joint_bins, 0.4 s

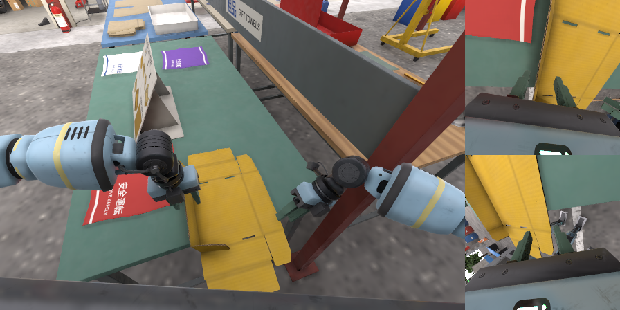R joints 69 46 -74 99 96 -64 24, 412 -135 845, -17 57 -80, 24 -77 -60, 44. L joints 95 41 -99 112 -105 70 -91, 422 142 882, 4 -14 -99, 27 -95 14, 48. Torso joints 476. Base. Camera 143 4 1395, 66 3 -75, 5 -100 0

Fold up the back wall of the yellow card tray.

127 127 128 125 128 129 125 102 133 125 129 128 132 129 92 129 128 128 128 128
